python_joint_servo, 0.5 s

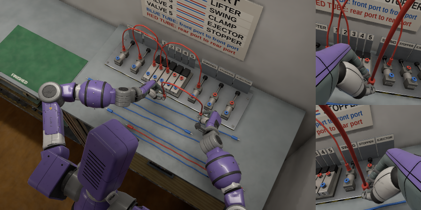R joints 132 61 -102 111 59 -37 103, 607 -144 147, 22 67 -70, 95 -32 0, 1, tips 13 36 125, 16 59 126, 6 45 63, -10 43 56. L joints 129 47 -98 112 47 -48 119, 606 50 146, 23 -67 -71, -95 -32 0, 1, tips 13 -36 125, 15 -59 127, 6 -45 62, -11 -43 56. Torso joints 357. Base. Camera 16 -322 1482, 36 25 -90, 52 -86 -3
right.servo_j([2.300, 1.066, -1.782, 1.943, 1.028, -0.654, 1.791])
right.gripper.move(0.001)
right.move_thumb(0.013, 0.036, 0.125)
right.move_index(0.016, 0.059, 0.126)
right.move_middle(0.006, 0.045, 0.063)
right.move_ring(-0.010, 0.043, 0.056)
left.servo_j([2.248, 0.828, -1.717, 1.963, 0.828, -0.834, 2.082])
left.gripper.move(0.001)
left.move_thumb(0.013, -0.036, 0.125)
left.move_index(0.015, -0.059, 0.127)
left.move_middle(0.006, -0.045, 0.062)
left.move_ring(-0.011, -0.043, 0.056)
torso.move(0.357)
base.move(0.000, 0.000, 0.000)

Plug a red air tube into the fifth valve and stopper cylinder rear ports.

right.servo_j([2.246, 0.906, -1.755, 1.757, 0.937, -0.744, 1.940])
right.gripper.move(0.000)
right.move_thumb(0.015, 0.053, 0.119)
right.move_index(0.019, 0.042, 0.120)
left.servo_j([2.203, 0.688, -1.704, 1.761, 0.780, -0.903, 2.172])
left.gripper.move(0.000)
left.move_thumb(0.015, -0.052, 0.120)
left.move_index(0.018, -0.043, 0.122)
torso.move(0.362)
